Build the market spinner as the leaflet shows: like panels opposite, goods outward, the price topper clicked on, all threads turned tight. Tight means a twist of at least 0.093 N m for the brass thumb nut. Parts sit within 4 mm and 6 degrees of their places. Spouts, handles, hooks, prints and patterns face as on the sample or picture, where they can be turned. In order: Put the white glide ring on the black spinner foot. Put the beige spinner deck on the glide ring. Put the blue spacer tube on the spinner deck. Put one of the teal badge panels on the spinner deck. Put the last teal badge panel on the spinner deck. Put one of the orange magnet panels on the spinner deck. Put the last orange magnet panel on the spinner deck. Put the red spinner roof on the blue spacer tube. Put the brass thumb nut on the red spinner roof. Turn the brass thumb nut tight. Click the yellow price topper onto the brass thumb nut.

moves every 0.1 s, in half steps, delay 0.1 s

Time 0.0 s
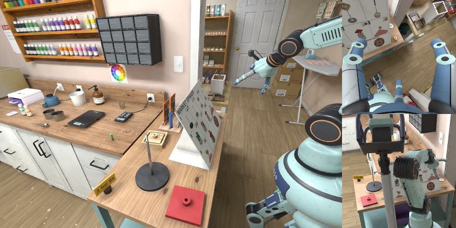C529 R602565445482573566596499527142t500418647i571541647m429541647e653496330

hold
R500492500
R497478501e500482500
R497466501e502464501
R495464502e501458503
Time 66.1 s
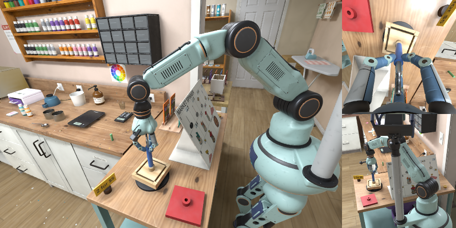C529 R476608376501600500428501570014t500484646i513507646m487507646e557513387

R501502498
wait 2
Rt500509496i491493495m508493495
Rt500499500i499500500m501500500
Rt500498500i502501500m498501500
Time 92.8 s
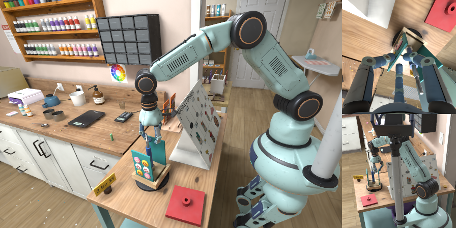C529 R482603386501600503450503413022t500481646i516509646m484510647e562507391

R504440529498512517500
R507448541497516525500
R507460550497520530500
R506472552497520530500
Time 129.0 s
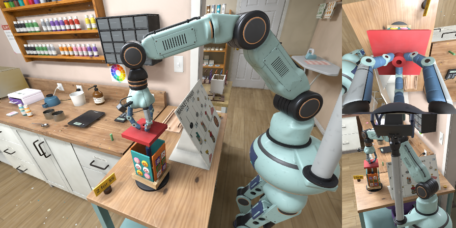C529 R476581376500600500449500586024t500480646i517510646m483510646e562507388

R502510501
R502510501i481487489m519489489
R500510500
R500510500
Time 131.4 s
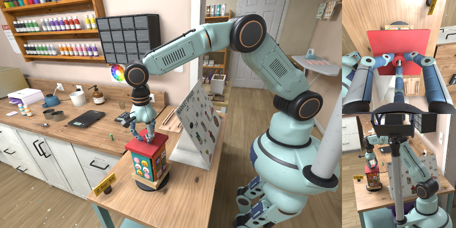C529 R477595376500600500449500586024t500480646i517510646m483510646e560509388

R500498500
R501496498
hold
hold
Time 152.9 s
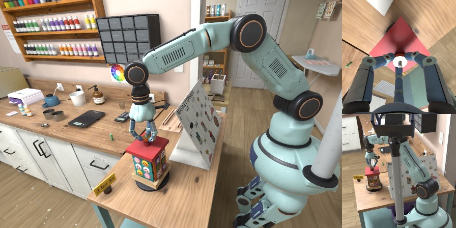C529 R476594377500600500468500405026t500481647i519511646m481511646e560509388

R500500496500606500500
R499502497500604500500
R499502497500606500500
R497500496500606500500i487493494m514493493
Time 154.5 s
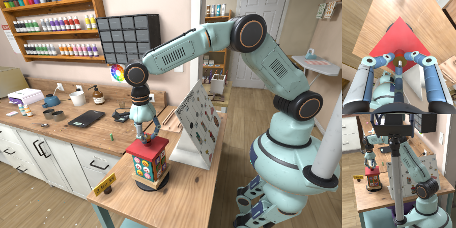C529 R476594375500600500534500594026t500481647i519510646m481510646e560509387

R501502503500606500500t500503499i496498499m503498499
R501502503501598498500t500499500i501501500m499500500
R502502501501556498500t500497500i503502500m497502500
R502502501500508500500t500496500i504503500m496503500
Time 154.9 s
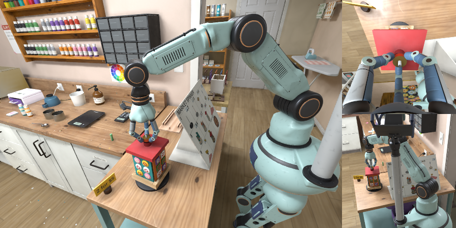C529 R476594376500600500590500544028t500479647i520510647m480510646e560509387

R502502501500454500500t500493499i504504500m495503500
R500500500500410500500i501502500m498502500
R500500500500392500500t500498499
R500500500500390500500
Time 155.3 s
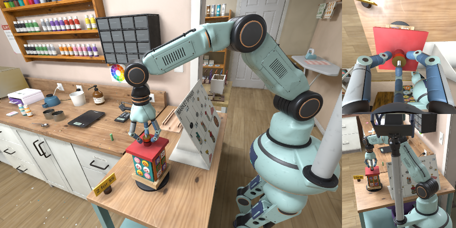C529 R476594376500600500574500567039t500472647i524514646m476513646e560509387

R500500500500388500500t500501500
R500500500500390500500
R500500500500390500500
R500500500500390500500
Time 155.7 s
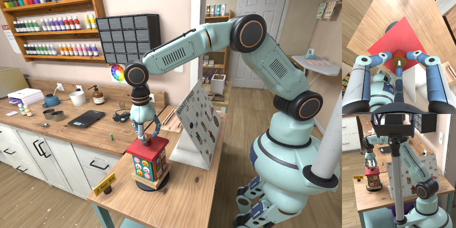C529 R476594376500600500501500600039t500473646i523514646m476514646e560509387

R500500500500386500500
R500500500500386500500
R500500500500388500500
R500500500500390500500
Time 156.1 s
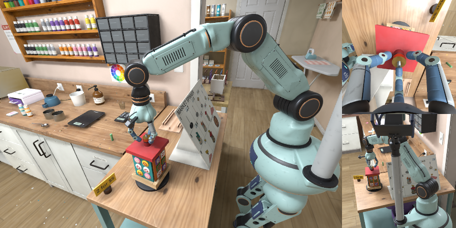C529 R476594376500600500427500568039t500473646i523514646m476514646e560509387

R500498500500390500500
R500498500500388500500
R500500500500390500500
R499500502500390500500
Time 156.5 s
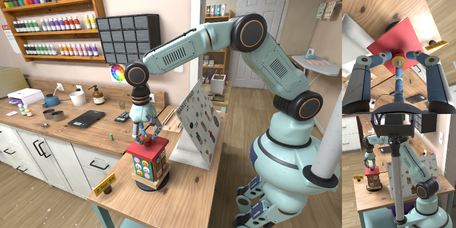C529 R476594376499600500400500492039t500473646i523514646m476514646e560509387

R499500502500388500500
R500500500500388500500
R501500498500390500500
R500500500500386500500
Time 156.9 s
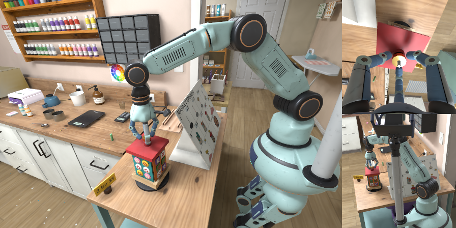C529 R476594376500600500438500422039t500473646i523514646m476514646e560509388

R500500500500388500500
R500502500500388500500
R500500500500388500500
R500500500500390500500
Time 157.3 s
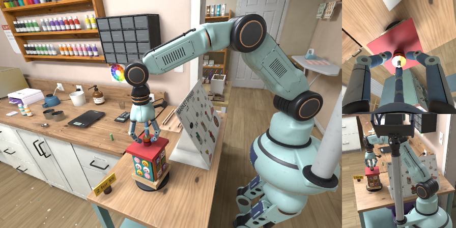C529 R476594376500600500516500401039t500473646i523514646m476514646e560509388

R500500500502390501500
R500500500500388500500t500504500i496497500m504498500
R500500500500390500500
R500500500500394500500t500504500i496497500m504498500
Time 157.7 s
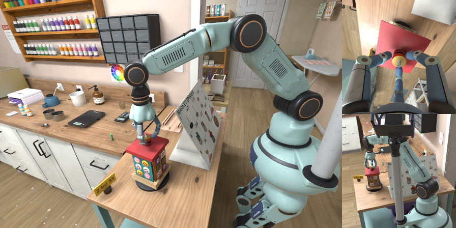C529 R476594376500600500583500445037t500474646i522513646m477513646e560509387

R500500500500434500500t500504500i496498500m504498500
Rt500504500i496498500m504498500
R500500500500496500500t500501500i499499500m501500500
Rt500504498i494496497m506497497
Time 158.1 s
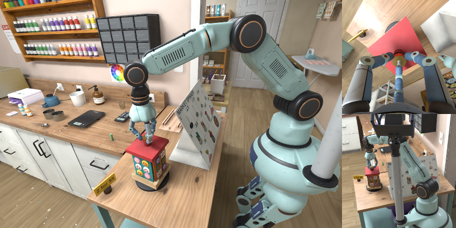C529 R476594376500600500600500492029t500478647i519512647m480511647e560509387

Rt500508496i489493494m511494494
R500502500499508502500t500510495i486491492m514492493
R500500500500548500500m513493494
R500500500500590500500i487492493
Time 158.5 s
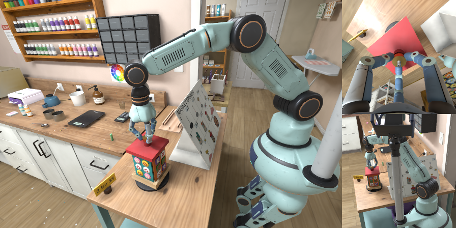C529 R476594376500600500600500491026t500479646i518511646m481510646e560509387

R500500500500608500500
R500500500500612500500
R500500500500612500500
R500500500500612500500
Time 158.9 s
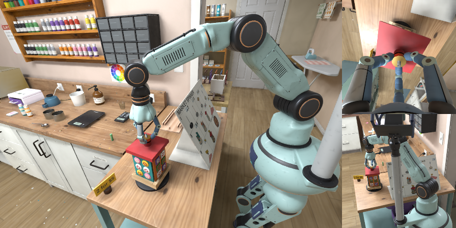C529 R476594376500600500568500426026t500479646i518510646m482510646e560509387

R500500500500612500500
R500500500500612500500
R500500500500612500500
R500500500500612500500
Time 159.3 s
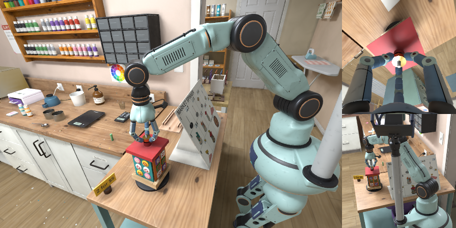C529 R476594376500600500491500400026t500479646i518510646m482510646e560509387

R500500500500614500500
R500500500500612500500
R500500500498612499500
R500500500498610499500
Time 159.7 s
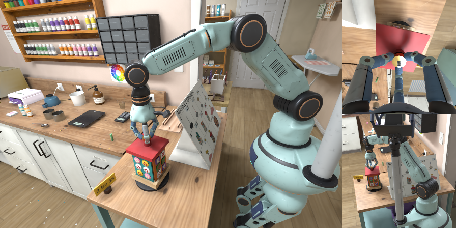C529 R476594376500600500419500441026t500479646i518510646m482510646e560509387

R501500498500610500500
R501500498500612500500
R498500499500612500500
R498500499500614500500
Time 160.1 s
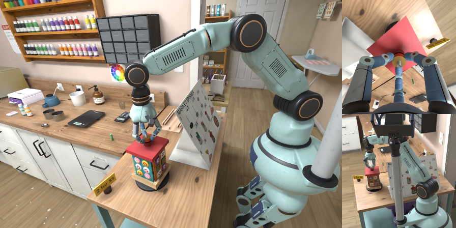C529 R476594376500600500402500519026t500479646i518510646m481510646e560509388

R499500497500614500500m513495494
R498500499500614500500
R498500499500612500500
R498500499500610500500
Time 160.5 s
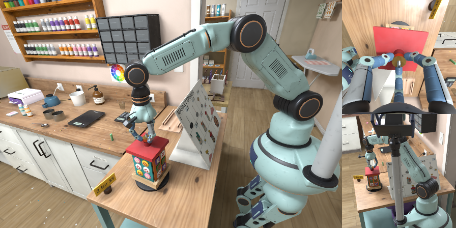C529 R476594376500600500449500586026t500479646i518510646m481510646e560509387

R498500499500614500500
R498500499500612500500
R498500499500612500500
R498500499500612500500t500507498i490494496m510496496
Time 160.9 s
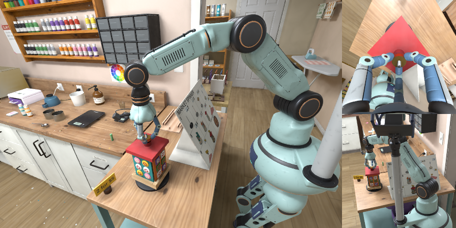C529 R476594376500600500529500596026t500479646i518511646m482511646e560509387

R498500499500612500500t500502499i496498499m503498499
R500500500500606500500t500499500i501500500m499500500
R500500500500562500500t500496500i502501500m497501500
R500500500500510500500
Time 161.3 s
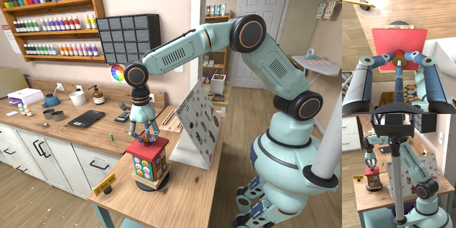C529 R476594376500600500589500545028t500478646i519511647m481511646e560509387

R500500500500452500500
R500500500500410500500
R500500500500392500500
R500502500500388500500
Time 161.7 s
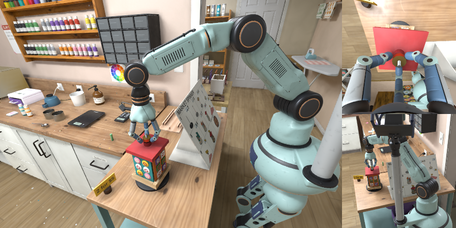C529 R476594376500600500575500566033t500475646i521512647m479512646e560509387

R500502500500388500500i502501500m499500500
R500500500499390502500t500499500m499501500
R500500500499390502500
R500500500500390500500t500499501m499501501
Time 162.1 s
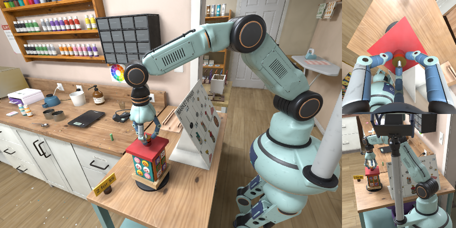C529 R476595376500600500501500600035t500475646i522513647m478512646e560509387

R500500500500388500500t500499501
R500500500500390500500i501500500
R500498500500388500500
R500498500500388500500
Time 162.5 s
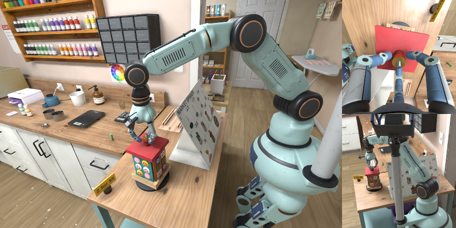C529 R476595376500600500428500569037t500473647i523513647m477513647e560509387

R500500500500390500500
R500500500500388500500
R500500500500390500500
R500500500500388500500
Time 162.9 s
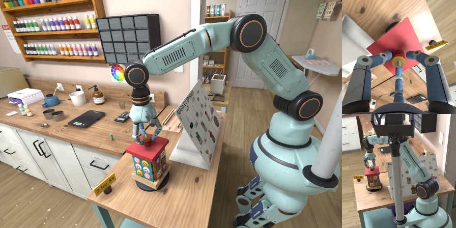C529 R476594376500600500400500493038t500473647i523513647m477513647e560509387

R500500500500388500500
R500500500500388500500
R500500500500390500500
R500500500500386500500
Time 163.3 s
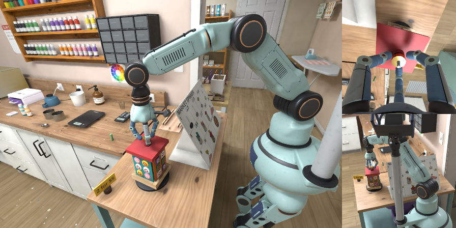C529 R476594376500600500437500422038t500473647i524513647m477513647e560509387

R500500500500390500500
R500500500500388500500
R500500500500390500500
R500500500500388500500
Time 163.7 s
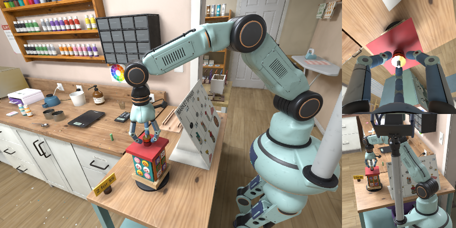C529 R476594376500600500515500401038t500473647i524513647m477513647e560509387

R500502500500388500500
R500502500500388500500t500506500i495498500m505497500
R500500500499390502500
R500500500499396502500t500506500i495498500m505497500
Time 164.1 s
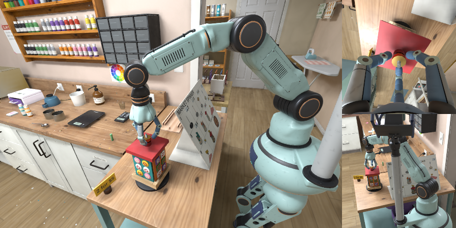C529 R476595376500600500583500445036t500475647i523513647m478513647e560509387

R500500500500436500500t500500499i495497500m506497500
R500500500500476500500t500504498i497497498m505498497
Rt500508497i492494496m510495495
Rt500512495i487492492m514492492
